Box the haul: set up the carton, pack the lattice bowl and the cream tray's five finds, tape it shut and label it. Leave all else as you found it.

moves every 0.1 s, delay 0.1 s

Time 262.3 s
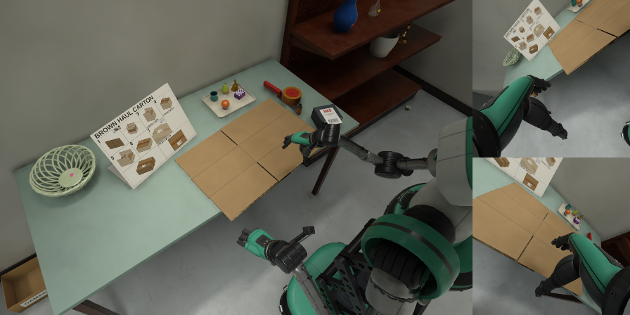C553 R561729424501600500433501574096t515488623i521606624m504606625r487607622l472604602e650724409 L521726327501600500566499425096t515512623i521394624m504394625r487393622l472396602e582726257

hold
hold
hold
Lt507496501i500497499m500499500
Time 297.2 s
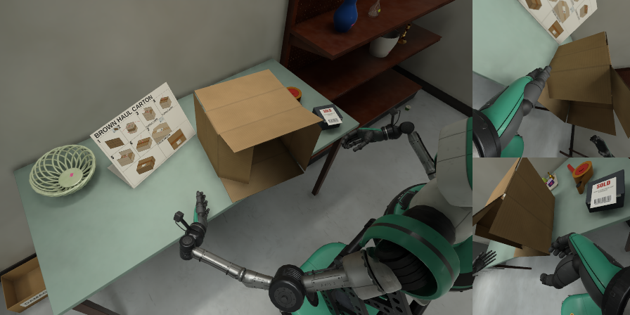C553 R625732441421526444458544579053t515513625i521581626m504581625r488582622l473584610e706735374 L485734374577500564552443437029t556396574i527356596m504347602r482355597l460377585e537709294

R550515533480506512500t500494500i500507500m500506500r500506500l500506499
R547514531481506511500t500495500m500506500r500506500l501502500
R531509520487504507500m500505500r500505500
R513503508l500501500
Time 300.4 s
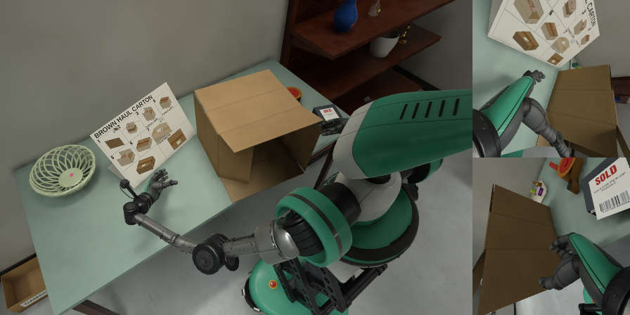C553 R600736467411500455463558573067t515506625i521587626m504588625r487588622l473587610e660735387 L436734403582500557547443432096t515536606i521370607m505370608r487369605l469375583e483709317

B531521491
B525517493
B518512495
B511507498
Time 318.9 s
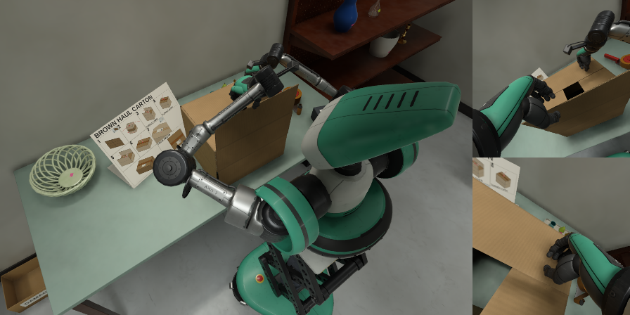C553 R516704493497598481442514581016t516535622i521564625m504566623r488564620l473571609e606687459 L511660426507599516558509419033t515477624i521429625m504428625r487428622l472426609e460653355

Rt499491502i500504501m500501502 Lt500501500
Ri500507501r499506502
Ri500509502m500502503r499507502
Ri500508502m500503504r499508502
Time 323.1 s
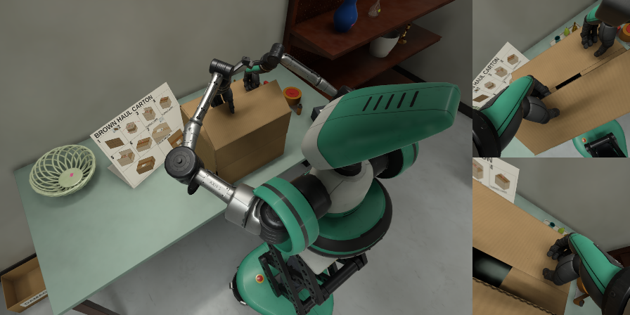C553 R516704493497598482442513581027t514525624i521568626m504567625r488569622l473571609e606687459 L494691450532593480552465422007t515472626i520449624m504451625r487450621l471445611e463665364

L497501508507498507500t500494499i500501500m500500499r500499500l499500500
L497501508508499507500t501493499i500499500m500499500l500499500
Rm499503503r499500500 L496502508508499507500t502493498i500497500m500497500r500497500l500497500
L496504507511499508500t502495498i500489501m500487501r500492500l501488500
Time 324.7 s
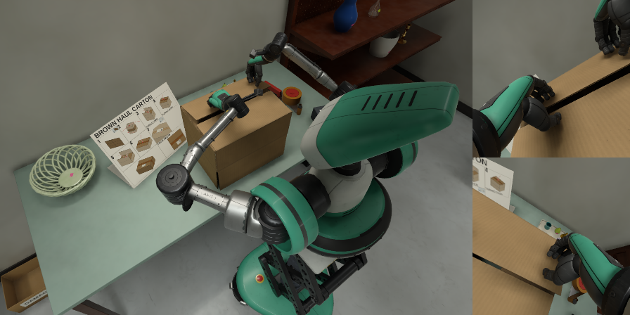C553 R521692501498598479442516580030t514526624i521568626m503572628r488569621l473571609e605678461 L486696461496595529556526421047t516486623i521423626m504424625r487423622l473421609e458669355

R533455512 L488463494491500494500t498508500i500497500m500495500r500497500l500497500
R537457508 L487466491491500493500t499510499i500492500m500492500r500492500l500492500
R538460508t501499500i500501499m500500499r500501500l500501500 L486468489491501493500
R538465507501500499500 L485467486492501495500t500510499i500490500m500491500r500490500l501495500
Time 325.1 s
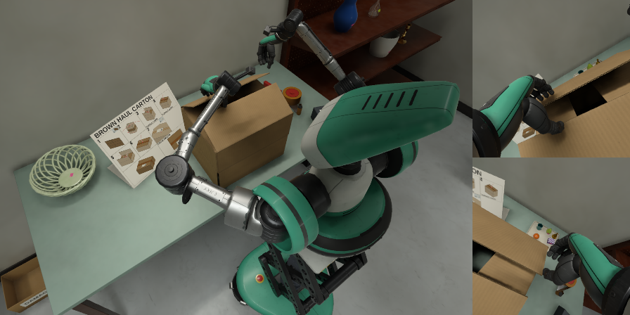C553 R532676506498598480442515580028t514526624i521568626m504569626r488569621l473571609e609672462 L482683459504598519557513419065t515498623i521418626m504417625r487418622l473415609e459663356

R536470505502501499500t500497500i500503500m500502500r500503500l500503500 L483466482495502497500t500502501i500494500m500495500r500494500l500498500
R533478501503503499500m500503500 L482464475498503499500t500502502i500491500m500491500r500491500l500492497
R531484498505504499500t500497500i500503500m500503500r500503500l500503500 L481463469501504500500t500503501i500488500m500488500r501489500l500491496
R528491497506505498500t500496500i500504500m500504500r500504500l500504500e527500498 L480461464504505502500t500510498i500485498m500484500r501487499l500488494
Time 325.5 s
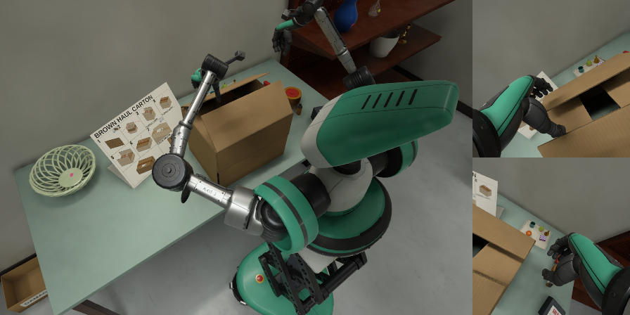C553 R546664508498598482444514582032t515523624i521570625m504570625r488571621l473573609e616667462 L476670452509599511555504417082t515505624i521408626m504408625r487408622l473408608e458658352

R527495496507506498500t500497500i500503500r500502500l500502500e526501498 L479461462505506503500t501514494i500485494m500484496r500483496l499485491e490492465
R526497497507506498500t500495500i500505500m500505500r500505500l500505500 L478461462506506503500t500516492i500485491m500484492r500482492l498481488e492493464
R526496497507506499500t500497500i500502500m500502500r500502500l500502500 L478460462506506503500t501517490i500484490m500485490r500483490l498481485e494494465
R527496497506506499500t500494500i500506500m500506500r500506500l500506500 L478461462506506504500t499516488i500482486m500482487r500485489l497483484e496496468
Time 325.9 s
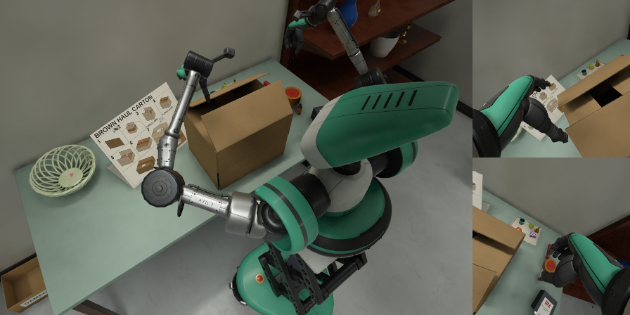C553 R558661507499600492451507587041t515519624i521575625m504575625r488575622l473577609e626668462 L468654438507598517549512414096t515520619i521389622m504388622r487387618l473393600e454655339

R525497496506505499500m500504500 L480463464505505504500e498495473
R517498498504503498500 L487476476503503502500t500505495i500493493r500492493
Lt500502497l499496496
R500500501
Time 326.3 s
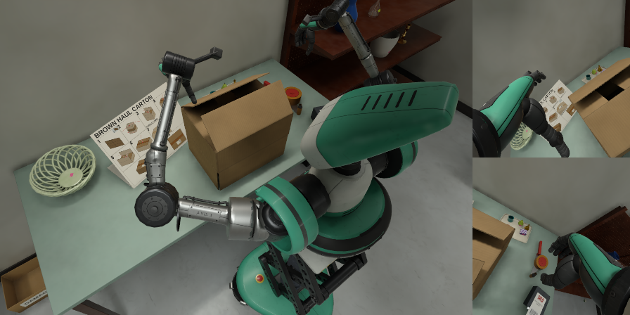C553 R567660506500600500457500590051t515514624i521580625m504580625r488581622l473583609e634669460 L460640425504597524542520412096t515535608i521371608m503370609r487372607l470377586e453654328

hold
hold
hold
hold
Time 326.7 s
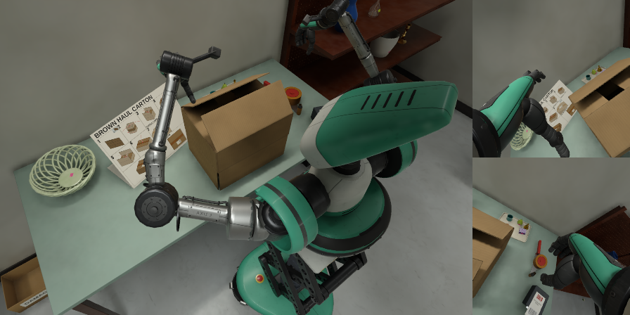C553 R567660507501600500457500590052t515513624i521580625m504580625r488581622l473583609e634669460 L460640425504597524542520411096t515536606i522371607m503370609r488369604l469375583e453654328

R501499499 L501499498
hold
L500499499
hold
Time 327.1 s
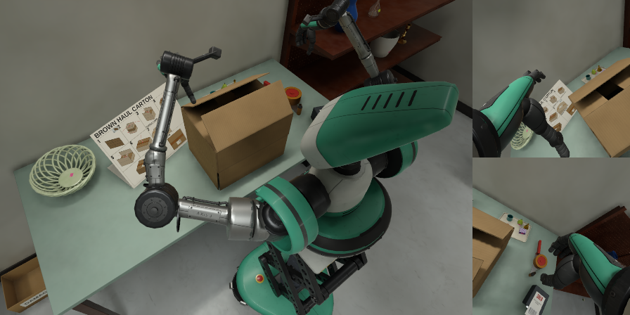C553 R567660507501600500457500590052t515513624i521580625m504580625r488581622l473583609e634669460 L460640424504597524542520412096t515536606i522371607m503370609r488369604l469375583e453653328

hold
B500499500
B500494502
B501487505
B501479507
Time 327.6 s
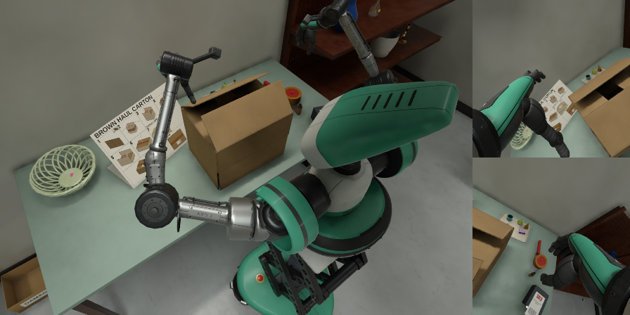C553 R567660507501600500456500590052t515513624i521580625m504580625r488581622l473583609e635669460 L460640424505597524543520412096t515536606i522371607m503370609r488369604l469375583e454653328

R504501503 B501472509
B501464511
R503500501500500501500 B502458514
B503453516
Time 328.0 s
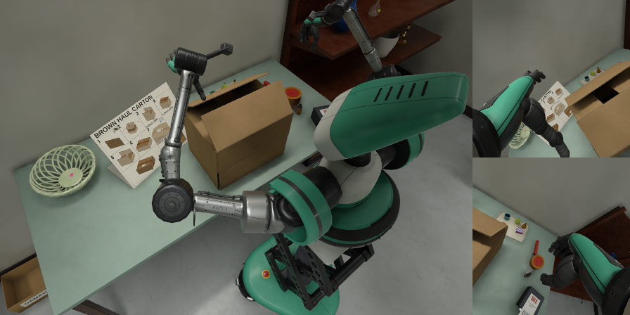C553 R573660514501600500454500589052t515513624i521580625m504580625r488581622l473583609e640669468 L468640429504597524545520413096t515536606i522371607m503370609r488369604l469375583e462653332

B503448518
B503443519
B503439520
B503436521
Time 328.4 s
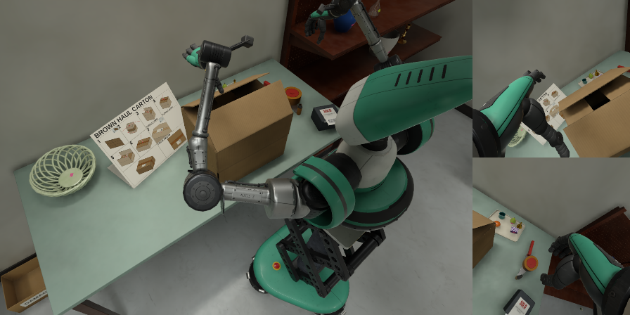C553 R581660527500600500450500586052t515513624i521580625m504580625r488581622l473583609e651669484 L481640437503597524549520415096t515536606i522371607m503370609r488369604l469375583e479653339

B503434522
B504433522
B504434522
B504434522
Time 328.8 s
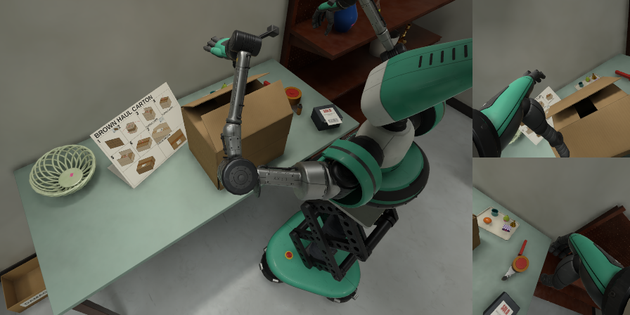C553 R591660544500600500445500583052t515513624i521580625m504580625r488581622l473583609e663669505 L497640448501597524554520418096t515536606i522371607m503370609r488369604l469375583e500653350

B503436521
B503438521
B503441519
B503445518
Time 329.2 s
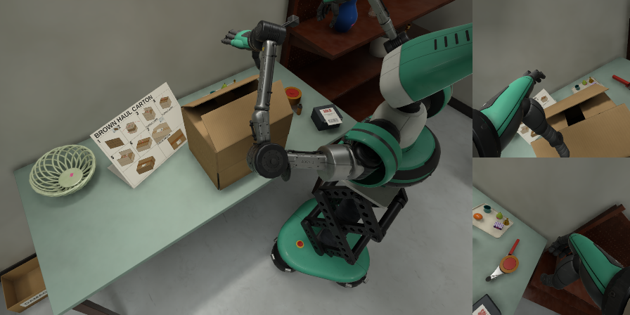C553 R601660563500600500439500579052t515513624i521580625m504580625r488581622l473583609e676669531 L513640460499597524559520422096t515536606i522371607m503370609r488369604l469375583e525653365

B502450516
B502456515
B502462513
B502469511
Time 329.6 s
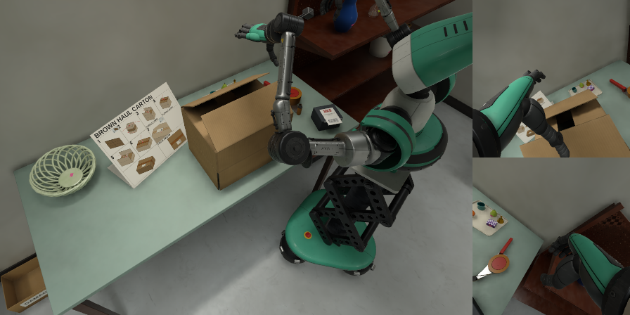C553 R606660575500600500436500577052t515513624i521580625m504580625r488581622l473583609e681669543 L521640469498597524562520424096t515536606i522371607m503370609r488369604l469375583e536653372

B501475508
B501482506
B500490503
hold
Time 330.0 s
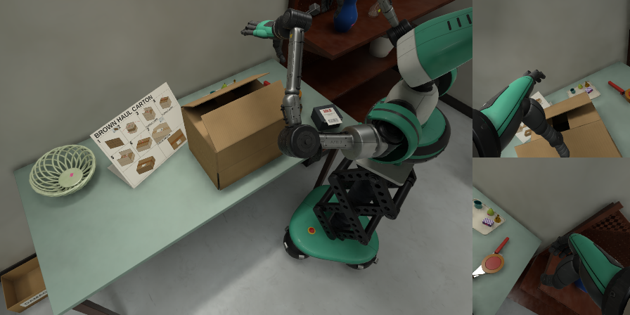C553 R608660581500600500434500576052t515513624i521580625m504580625r488581622l473583609e685669553 L526640474498597524564520426096t515536606i522371607m503370609r488369604l469375583e544653378

hold
hold
hold
hold
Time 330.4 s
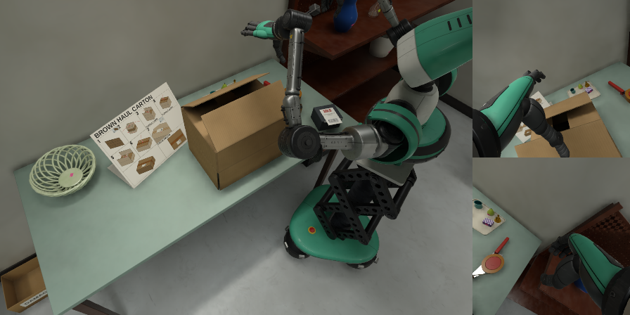C553 R607660580500600500435500576052t515513624i521580625m504580625r488581622l473583609e685669553 L526640473498597524564520426096t515536606i522371607m503370609r488369604l469375583e544653378

hold
hold
hold
hold
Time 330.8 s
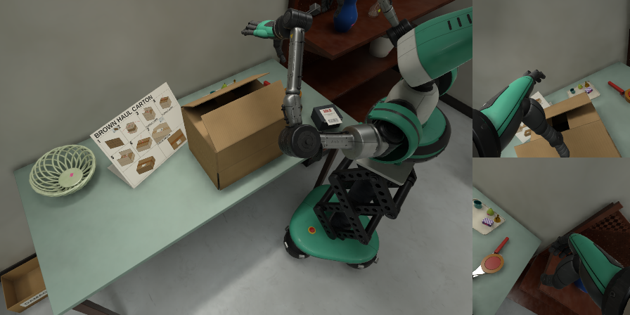C553 R608660581500600500435500576052t515513624i521580625m504580625r488581622l473583609e685669553 L526640473498597524564520426096t515536606i522371607m503370609r488369604l469375583e544653378

L508493493
L516485488
L520480484
L519481485
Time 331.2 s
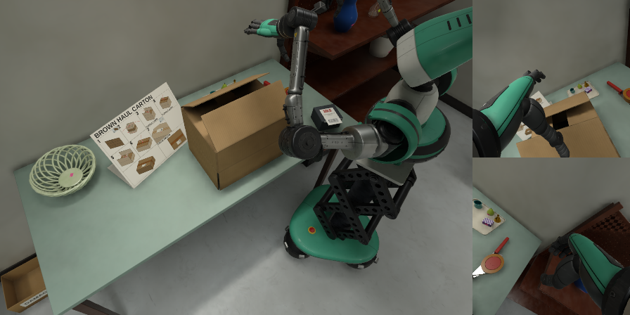C553 R608660581500600500435500576052t515513624i521580625m504580625r488581622l473583609e685669553 L530637470498597524564520426096t515536606i522371607m503370609r488369604l469375583e545653377

L512488489
hold
hold
hold
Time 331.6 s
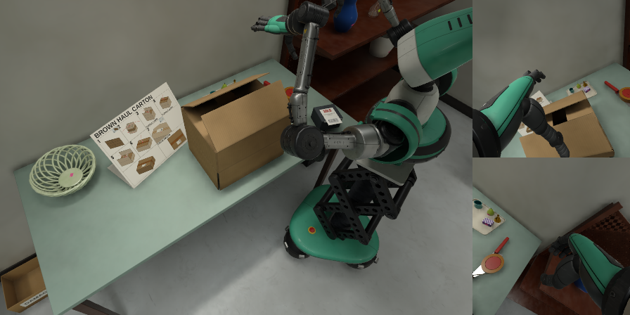C553 R608660581500600500435500576052t515513624i521580625m504580625r488581622l473583609e685669553 L534633466498597524564520426096t515536606i522371607m503370609r488369604l469375583e545651376

hold
hold
L501499500
hold
L500500501
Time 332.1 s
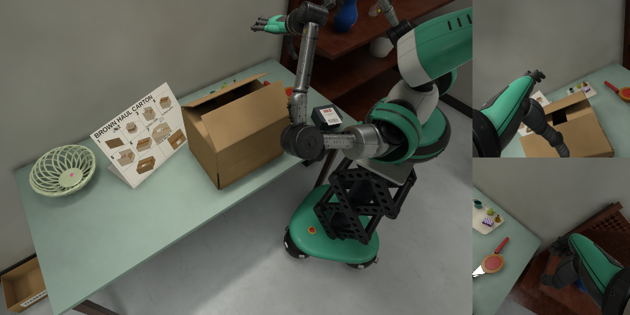C553 R608660581500600500435500576052t515513624i521580625m504580625r488581622l473583609e685669553 L534633467498597524564520426096t515536606i522371607m503370609r488369604l469375583e545651377

hold
hold
hold
R500501500 L500501500
R500505500e497508501 L500505500e498508504
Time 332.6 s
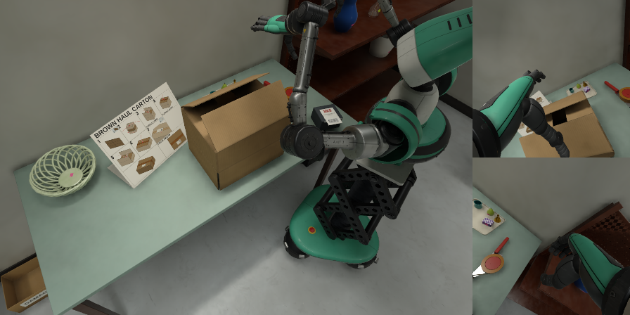C553 R608660581500600500435500576052t515513624i521580625m504580625r488581622l473583609e685669553 L534633467498597524564520426096t515536606i522371607m503370609r488369604l469375583e545651377

R500511500e494516501 L499511500e495517508
R499519501e493524502 L499518501e494525510
R498521501e493526503 L499521502e494527509
R499529501e494532504 L499528501499500499500e493533509
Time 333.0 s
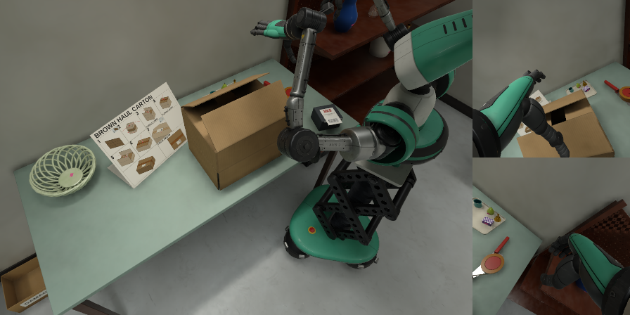C553 R607665581500600500435500576052t515513624i521580625m504580625r488581622l473583609e684674553 L533638467498597524564520426096t515536606i522371607m503370609r488369604l469375583e544656379

R500530500e494534504 L499530500e492536509
R500527500499500499500e494531504 L499527500e493533509
R500525500e494529504 L500526500e493531508
R500523500e494528504 L500523500e493528508
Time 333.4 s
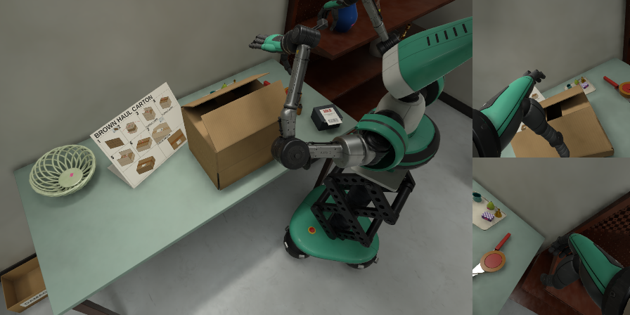C553 R607677581501600499435501576052t515513624i521580625m504580625r488581622l473583609e682688555 L533650467499597524564519426096t515536606i522371607m503370609r488369604l469375583e541670382

R500524500e495529504 L500524500e493529508
R500522500e495527504 L500522500e493526508
R500521500e495525504 L500521501e494525508
R500520500e495524504 L500520500e494523507
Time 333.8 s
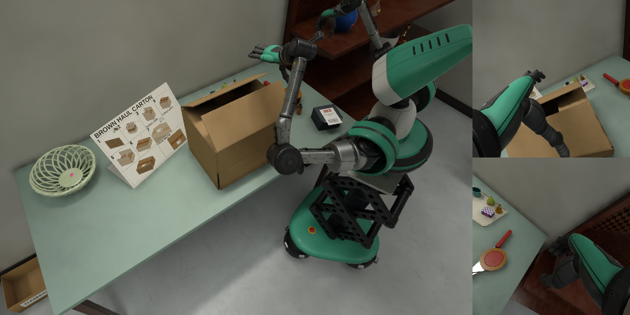C553 R607687581501600499435501576052t515513624i521580625m504580625r488581622l473583609e679699557 L533659468499597524564519426096t515536606i522371607m503370609r488369604l469375583e538681385

R500519500e495524505 L500519500e494523507
R500521500e496525506 L500521500e493526509
R500524500e499525506 L500524500e492529510
R500523500e500523506 L500522500e492527510
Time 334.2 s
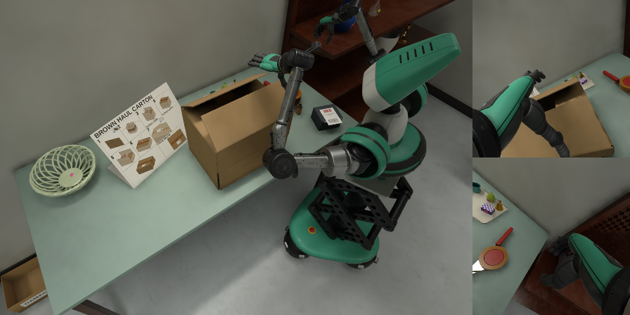C553 R607695581501600499435501576052t515513624i521580625m504580625r488581622l473583609e678709558 L533668468499597524564519426096t515536606i522371607m503370609r488369604l469375583e536691388

R500521500e502521506 L500522500e492526510
R501521500e502521506 L501522499e492527510
R501522499e503521506 L501522499e492527511
R500521499e502520506 L501521500e492525511
